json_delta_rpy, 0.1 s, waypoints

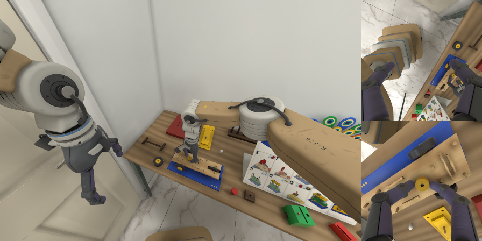R 446 -100 834, -1 0 -100, 91 41 0, 26, tips 0 -21 146, 0 22 146. L 270 150 1095, 0 0 -100, 100 -8 0, 100, tips 0 59 146, 0 -58 146. Base. Head -7 41. Camera 104 -10 1400, 75 -9 -66, -12 -99 0

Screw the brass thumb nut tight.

{"right": {"position": {"x": 0.2, "y": 2.0, "z": 6.0}, "rotation": {"roll": 0.2, "pitch": 0.0, "yaw": 40.6}, "grip": 0.23, "thumb": {"thumb_x": 0.0, "thumb_y": -2.0, "thumb_z": 0.0}, "index": {"index_x": 0.0, "index_y": 0.8, "index_z": 0.0}}, "left": {"position": {"x": -0.2, "y": -0.1, "z": 0.2}, "rotation": {"roll": -0.1, "pitch": -0.2, "yaw": 0.6}, "thumb": {"thumb_x": 0.0, "thumb_y": 0.3, "thumb_z": 0.0}, "index": {"index_x": 0.0, "index_y": 0.1, "index_z": 0.0}}}
